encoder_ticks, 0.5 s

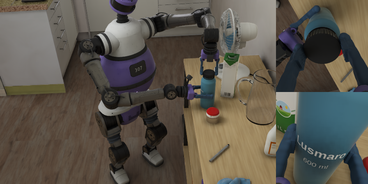R joints 57 9 -70 77 -131 12 7, 603 159 93, 50 86 -13, 86 -51 -1, 76. L joints 110 19 -99 61 -73 98 -3, 600 156 221, 0 0 -100, 70 71 0, 58. Torso joints 273. Camera 1632 -931 1176, -69 43 -58, 57 82 -7
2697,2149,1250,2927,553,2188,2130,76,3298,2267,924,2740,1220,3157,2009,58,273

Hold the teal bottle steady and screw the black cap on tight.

2697,2147,1250,2928,547,2191,2128,67,3270,2270,973,2742,1181,3175,1406,47,273
